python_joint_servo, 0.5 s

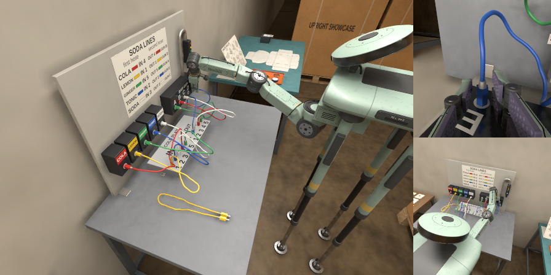R joints 14 111 -98 38 84 -97 5, 951 -21 201, 23 -36 -90, -22 89 -41, 28. Torso joints 617. Base. Camera 181 1022 915, 41 -62 -66, -84 -55 -1
arm.servo_j([0.246, 1.936, -1.708, 0.670, 1.464, -1.695, 0.091])
arm.gripper.move(0.028)
torso.move(0.617)
base.move(0.000, 0.000, 0.000)

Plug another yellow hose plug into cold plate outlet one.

arm.servo_j([0.363, 2.037, -1.661, 0.900, 1.545, -1.764, 0.202])
arm.gripper.move(0.032)
